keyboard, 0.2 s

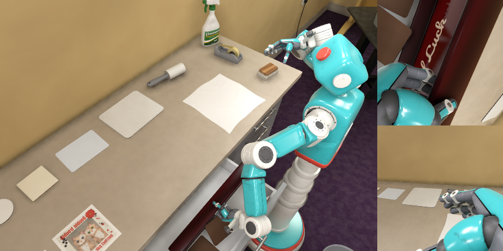R 296 579 800, -63 51 -58, -68 0 73, 63, tips 10 -8 81, 14 69 82, 3 70 83, -8 70 80, -19 69 68. L 87 870 402, -68 -10 73, 13 -99 -1, 3, tips 10 -25 80, 14 -40 82, 2 -37 82, -8 -34 81, -18 -35 72. Camera 947, 0 76 65, 100 0 0

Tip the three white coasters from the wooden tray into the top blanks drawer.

L> a5 r8 s1 k6 e2 l6 x3 thumb 0 0 -1 index -1 -1 1
